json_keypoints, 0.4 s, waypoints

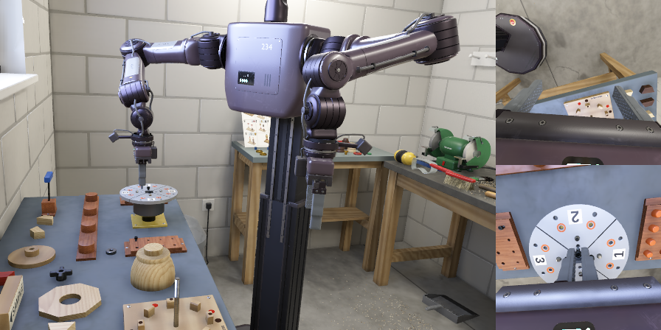R 316 -293 141, 0 0 -100, -59 -81 0, 9. L 439 380 253, 0 0 -100, 84 54 1, 110. Base. Camera 1192 745 552, -79 -56 -25, -59 80 7
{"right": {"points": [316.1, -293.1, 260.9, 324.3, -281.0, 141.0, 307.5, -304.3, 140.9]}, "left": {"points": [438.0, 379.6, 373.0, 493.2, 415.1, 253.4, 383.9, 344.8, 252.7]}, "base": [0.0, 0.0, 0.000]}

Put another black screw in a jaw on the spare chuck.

{"right": {"points": [317.0, -293.3, 251.6, 322.6, -284.8, 131.6, 310.9, -301.0, 131.5]}, "left": {"points": [438.8, 379.7, 372.7, 493.9, 415.2, 253.1, 384.6, 344.9, 252.4]}, "base": [0.1, 0.0, 0.000]}
